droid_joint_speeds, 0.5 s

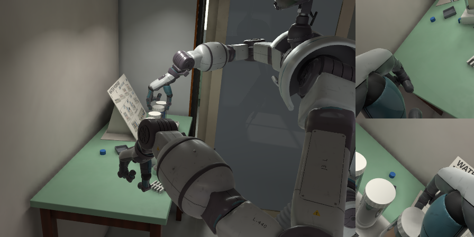R joints 99 78 -87 121 65 -52 32, 630 -341 205, 0 0 -100, 95 32 0, 39, tips 22 17 153, 21 98 155, 9 54 90. L joints 36 60 -24 129 55 -67 15, 562 251 134, 0 0 -100, -85 53 0, 18, tips 24 -31 133, 25 -86 136, 9 -54 93. Torso joints 496. Base. Camera 315 1028 663, 15 -93 -34, -98 -18 6

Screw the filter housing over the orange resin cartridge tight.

[0.00, -0.10, 0.04, -0.37, 1.21, -0.05, -1.98, 0.68, 0.000, 0.000, 0.000, 0.000, 0.000, 0.000, 0.000, 0.000, 0.002, 0.00, 0.00, 0.00, 0.00, 0.00, 0.00, 0.00, 0.85, 0.000, 0.000, 0.000, 0.000, 0.000, 0.000, 0.000, 0.000, 0.000, 0.000, 0.000, 0.000, 0.000]
